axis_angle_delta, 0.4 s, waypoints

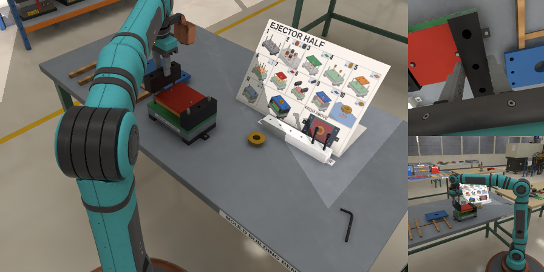R 407 487 174, 0 0 -100, -25 97 0, 34. Base. Camera 25 -404 793, 38 62 -69, 86 -51 1

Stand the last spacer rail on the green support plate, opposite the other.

position: 0.0 0.0 -4.7; rotation: -0.17 0.43 0.89 0.2; gripper: 2.4
base: 0.0 0.0 0.0
